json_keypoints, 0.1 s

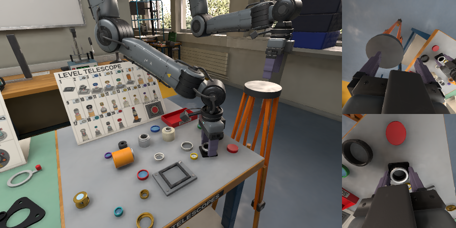R 413 -126 865, 0 0 -100, 81 -59 0, 51. L 487 184 1078, 0 0 -100, 0 -100 0, 94. Base. Camera 654 -563 1272, -61 63 -48, 74 68 -4
{"right": {"points": [413.4, -125.7, 985.2, 384.3, -104.7, 865.3, 442.0, -146.5, 865.2]}, "left": {"points": [487.4, 184.1, 1197.7, 487.4, 127.1, 1077.7, 487.4, 241.1, 1077.7]}, "base": [0.0, 0.0, 0.000]}

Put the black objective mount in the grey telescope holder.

{"right": {"points": [413.1, -128.2, 995.7, 385.9, -108.7, 875.8, 439.9, -147.5, 875.7]}}
